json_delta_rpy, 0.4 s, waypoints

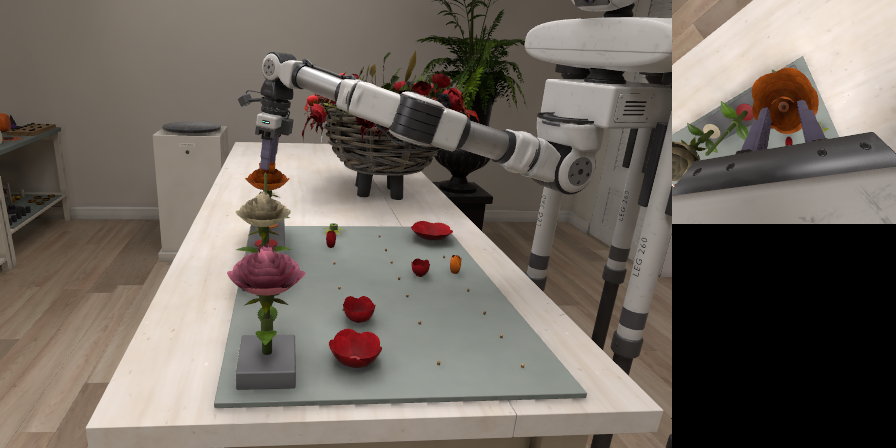R 824 -321 1101, 12 -7 -99, -47 -88 0, 38. Base. Camera 1036 895 1381, -29 -90 -33, -96 29 4

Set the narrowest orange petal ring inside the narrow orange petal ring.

{"arm": {"position": {"x": -0.1, "y": -0.1, "z": -6.8}}}
